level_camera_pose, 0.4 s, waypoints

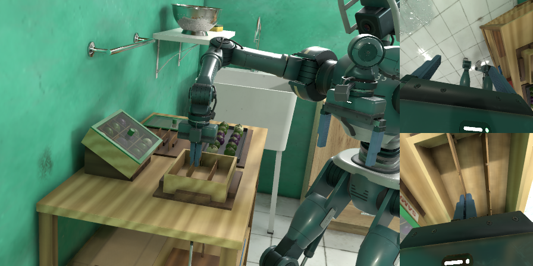R 29 488 1269, -1 100 0, 98 1 -20, 2. L 333 288 892, 0 100 0, -61 0 79, 110. Base. Camera 1318, 3 30 95, 100 -9 0
R507622567499600500598501480002 L583572473500600500439500579110 B500500500

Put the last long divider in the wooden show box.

R507625567499600500598501480000
